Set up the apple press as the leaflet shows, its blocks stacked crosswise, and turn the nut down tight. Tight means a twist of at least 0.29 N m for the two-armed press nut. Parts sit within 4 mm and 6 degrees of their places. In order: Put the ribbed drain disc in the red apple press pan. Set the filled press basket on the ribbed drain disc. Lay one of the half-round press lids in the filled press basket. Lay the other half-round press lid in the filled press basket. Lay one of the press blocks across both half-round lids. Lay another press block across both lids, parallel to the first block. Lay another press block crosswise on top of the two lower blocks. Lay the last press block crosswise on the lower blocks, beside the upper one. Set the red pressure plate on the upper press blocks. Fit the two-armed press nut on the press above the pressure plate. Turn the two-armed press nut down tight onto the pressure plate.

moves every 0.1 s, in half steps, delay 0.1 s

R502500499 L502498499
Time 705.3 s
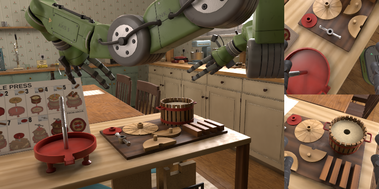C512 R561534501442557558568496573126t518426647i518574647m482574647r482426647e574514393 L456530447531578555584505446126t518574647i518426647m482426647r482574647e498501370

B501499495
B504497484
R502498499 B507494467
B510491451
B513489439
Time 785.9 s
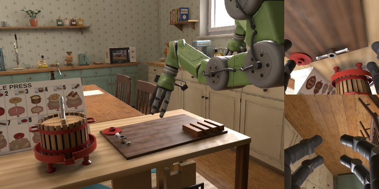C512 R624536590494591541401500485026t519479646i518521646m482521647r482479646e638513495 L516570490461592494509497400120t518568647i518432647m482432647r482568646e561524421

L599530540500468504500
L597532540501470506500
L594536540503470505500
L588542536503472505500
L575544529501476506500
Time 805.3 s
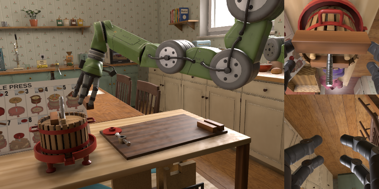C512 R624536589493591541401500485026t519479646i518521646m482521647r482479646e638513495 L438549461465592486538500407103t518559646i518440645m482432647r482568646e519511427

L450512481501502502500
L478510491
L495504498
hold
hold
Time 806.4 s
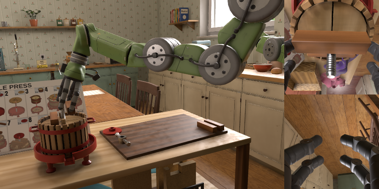C512 R624536589494591541401500485026t519479646i518521646m482521647r482479646e638513495 L428551458464592486537500407103t518559646i518440645m482432647r482568646e515511426

hold
L502512499
L504524498498500501500
L504534498
L503532496
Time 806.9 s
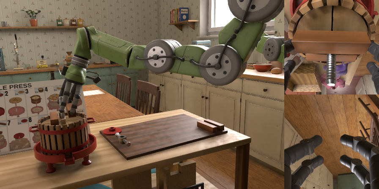C512 R624536589494591541401500485026t519479646i518521646m482521647r482479646e638513495 L429556458464592485537500407103t518559646i518440645m482432647r482568646e516513426

L502528499
L501518497
hold
hold
Lt500503501i500506501
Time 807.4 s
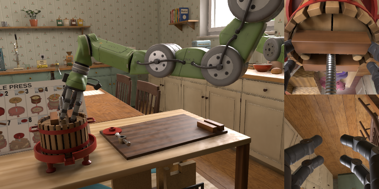C512 R624536589494591541401500485026t519479646i518521646m482521647r482479646e638513495 L429560458464592485537500407103t518559646i518440645m482432647r482568646e516515426

Lt501504502i500509502
Li500508502
L502500499t500497500i500501500
Lt499495499i500496499
Lt499496499i500495499m500498500r500502500
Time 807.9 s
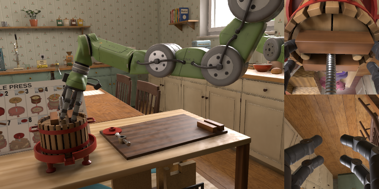C512 R624536589494591541401500485026t519479646i518521646m482521647r482479646e638513495 L429560458464592485537500407105t518563646i518441646m482432647r482568646e516515426

L502496499t500499500i500496500m500497500r500503500
L504482500t500501500i500497500m500497500r500503500
L510466502t500503500i500497500m500497500r500503500
L526450507t500504500i500496500m500499500r500500501
L545444513500498500500t500504500i500494500m500502500r500498500
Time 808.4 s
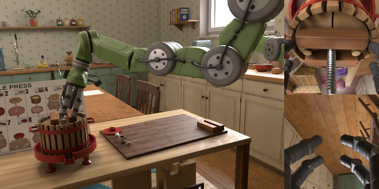C512 R623536589494591541401500485026t519479646i518521646m482521647r482479646e638513495 L431554459464592485537500407113t518564646i518435646m482427647r482572646e517513426

L572456526t500503501i500496501m500504500r500496500
L591476534m500504500
L604496541499498498500i500501501
L604508541
L604518541499498498500
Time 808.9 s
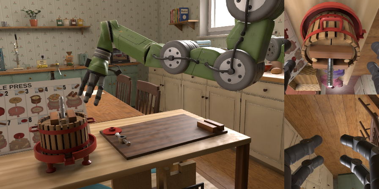C512 R624536589494591541401500485026t519479646i518521646m482521647r482479646e638513495 L453549467463592485538500407120t518568647i518432647m482432647r482568647e531514427

L605522539499496498500
L605524539
L603524540
L604526541502498499500
L603526540
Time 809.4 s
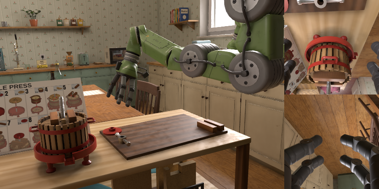C512 R624536589494591541401500485026t519479646i518521646m482521647r482479646e638513496 L479555478464592484540500408120t518568647i518432647m482432647r482568646e545516426

L605526539499498498500
L603526540499498498500
L603528540
L602528538501498497500
L600526539501496497500
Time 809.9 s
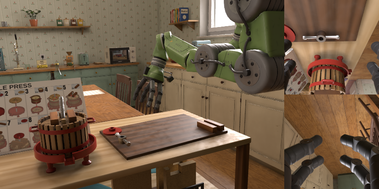C512 R624536590494591541401500485026t519479646i518521646m482521647r482479646e638513496 L505562488464592484541500409120t518568647i518432647m482432647r482568646e555516427

L600526539
L600526539502498499500
L600526539
L600528537502498499500
L600528537
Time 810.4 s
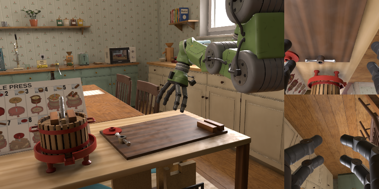C512 R624536590494591541401500485026t519479646i518521646m482521647r482479646e638513496 L531569499464592483543500410120t518568647i518432647m482432647r482568646e562515433

L600530537499498498500
L600530539
L598532538502498499500
L594536535502498499500
L588544532
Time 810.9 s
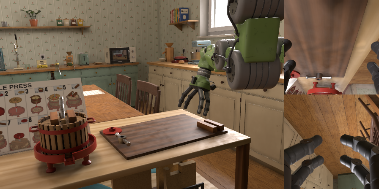C512 R624536590494591541401500485026t519479646i518521646m482521647r482479646e638513495 L557577509464592482545500411120t518568647i518432647m482432647r482568646e572514443

L577548528502498499500
L551546517
L526536507
L507520501
hold
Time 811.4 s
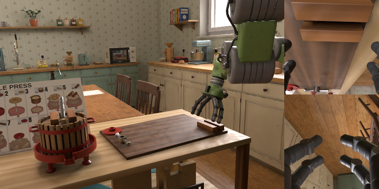C512 R624536590493591541401500485026t519479646i518521646m482521647r482479646e638513495 L569587514464592482546500411119t518567647i518432647m482432647r482568646e577515450

hold
hold
hold
hold
L495514496
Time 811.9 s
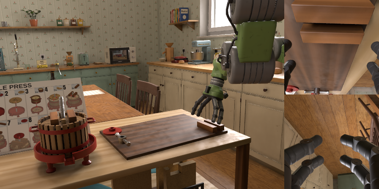C512 R624536590493591541401499485026t519479646i518521646m482521647r482479646e638513495 L568587514465592482546500411119t518567647i518432647m482432647r482568646e577516450

L490530494
L489536492
L492530493501500497500
L497518495
hold
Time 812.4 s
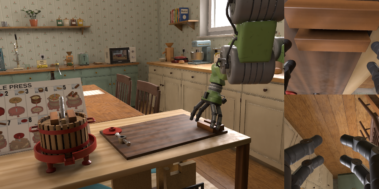C512 R624536590493591541401500485026t519479646i518521646m482521647r482479646e638513495 L567595513466592482546500411119t518567647i518432647m482432647r482568646e576519449

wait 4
L498498496
hold
hold
hold
Lt500494500i500506500
hold
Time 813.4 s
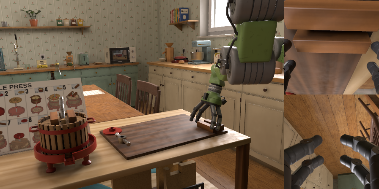C512 R624536590493591541401500485026t519479646i518521646m482521647r482479646e638513495 L567595513466592482546500411117t518566647i518433647m482432647r482568646e576519449

Lt500495500i500506500
Li500506500
Li500506500
Li500506500
Lt501497499i500507500
Lt501497499i500508500
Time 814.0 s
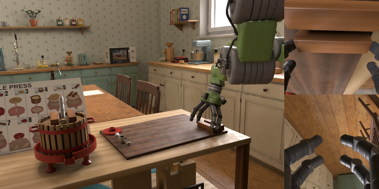C512 R624536590493591541401500485026t519479646i518521646m482521647r482479646e638513495 L567595513466592482546500411105t518563647i518442647m482432647r482568646e576519449

Lt501497499i500509500
Lt501493500i500510500
Lt500490501i500510501
hold
L498496496
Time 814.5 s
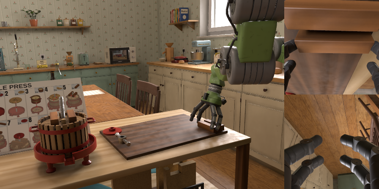C512 R624536590493591541401500485026t519479646i518521646m482521647r482479646e638513495 L567595513466592482546500411103t519563645i518443646m482432647r482568646e576519449

L498480496
L495462496500502500500
L478438489500508500500
L455426478500514500500
L433424469501520502500
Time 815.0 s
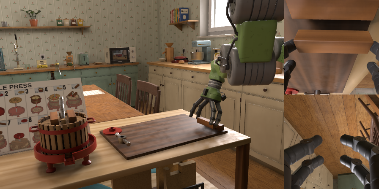C512 R624536590493591541401499485026t519479646i518521646m482521647r482479646e638513495 L564586512465592484543500409103t519562645i518442646m482432647r482568646e574516444

L417432461500526500500
L409442459498530501500
L405446459498532501500
L402452458499532503500
L402452458499532503500
